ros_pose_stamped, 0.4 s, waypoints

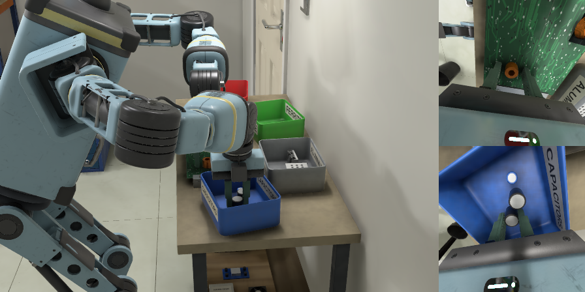R 376 -347 14, 0 -1 -100, 99 -13 0, 25. L 350 -136 15, 0 0 -100, 99 -15 0, 43. Base. Camera 129 -1362 660, 18 88 -44, 98 -21 -2
right_pose: {position: {x: 0.3760, y: -0.3470, z: 0.0139}, orientation: {x: 0.751, y: 0.660, z: -0.003, w: 0.001}}
right_gripper: {position: 0.0251}
left_pose: {position: {x: 0.3504, y: -0.1363, z: 0.0153}, orientation: {x: -0.757, y: -0.653, z: 0.000, w: 0.000}}
left_gripper: {position: 0.0428}
base: {forward: 0.0000, left: 0.0000, turn_left: 0.000}

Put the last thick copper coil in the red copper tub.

right_pose: {position: {x: 0.3760, y: -0.3469, z: 0.0143}, orientation: {x: 0.751, y: 0.660, z: -0.003, w: 0.001}}
right_gripper: {position: 0.0003}
left_pose: {position: {x: 0.3503, y: -0.1362, z: 0.0149}, orientation: {x: -0.757, y: -0.653, z: -0.003, w: -0.003}}
left_gripper: {position: 0.0028}
